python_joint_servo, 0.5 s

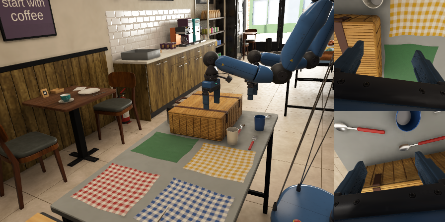R joints -42 13 91 0 -105 34, 408 73 986, 0 -1 -100, -12 99 -1, 94. L joints 26 17 94 0 -111 -26, 485 416 1027, 0 0 -100, 0 100 0, 94. Torso joints 845. Base. Camera -127 1485 1451, 61 -72 -34, -78 -62 -7
right.servo_j([-0.725, 0.234, 1.593, -0.007, -1.827, 0.601])
right.gripper.move(0.094)
left.servo_j([0.459, 0.296, 1.637, 0.000, -1.933, -0.459])
left.gripper.move(0.094)
torso.move(0.845)
base.move(0.000, 0.000, 0.000)

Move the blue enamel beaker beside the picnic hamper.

right.servo_j([-0.908, 0.194, 1.496, -0.003, -1.693, 0.750])
left.servo_j([0.458, 0.297, 1.636, -0.001, -1.933, -0.458])
